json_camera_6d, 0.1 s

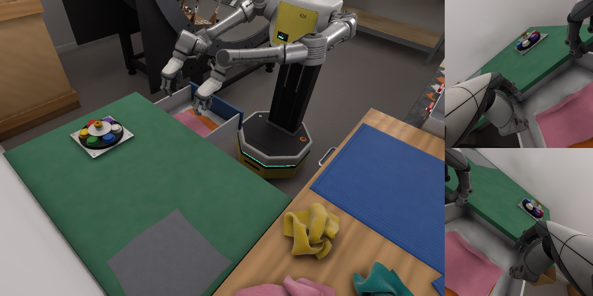R -232 -273 1260, -7 71 70, -64 51 -58, 39, tips 14 23 134, 25 78 135, 7 78 135, -11 43 71. L -85 -172 1174, -7 70 71, 69 -48 54, 40, tips 14 -23 134, 26 -78 135, 7 -79 135, -11 -43 71. Base. Camera 1593, 6 -70 -71
{"right": {"position": [-0.232, -0.273, 1.260], "rotation": [0.766, 0.487, -0.420, -0.639, 0.509, -0.576], "gripper": 0.039, "thumb": [0.014, 0.023, 0.134], "index": [0.025, 0.078, 0.135], "middle": [0.007, 0.078, 0.135], "ring": [-0.011, 0.043, 0.071]}, "left": {"position": [-0.085, -0.172, 1.174], "rotation": [-0.719, -0.527, 0.453, 0.692, -0.477, 0.542], "gripper": 0.040, "thumb": [0.014, -0.023, 0.134], "index": [0.026, -0.078, 0.135], "middle": [0.007, -0.079, 0.135], "ring": [-0.011, -0.043, 0.071]}, "base": [0.000, 0.000, 0.000]}

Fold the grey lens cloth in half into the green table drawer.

{"right": {"position": [-0.232, -0.273, 1.261], "rotation": [0.766, 0.488, -0.420, -0.640, 0.509, -0.576], "gripper": 0.039, "thumb": [0.014, 0.023, 0.134], "index": [0.025, 0.078, 0.135], "middle": [0.007, 0.079, 0.135], "ring": [-0.011, 0.043, 0.071]}, "left": {"position": [-0.085, -0.172, 1.174], "rotation": [-0.719, -0.527, 0.453, 0.692, -0.477, 0.542], "gripper": 0.040, "thumb": [0.014, -0.022, 0.134], "index": [0.026, -0.078, 0.135], "middle": [0.007, -0.079, 0.135], "ring": [-0.011, -0.043, 0.071]}, "base": [0.000, 0.000, 0.000]}
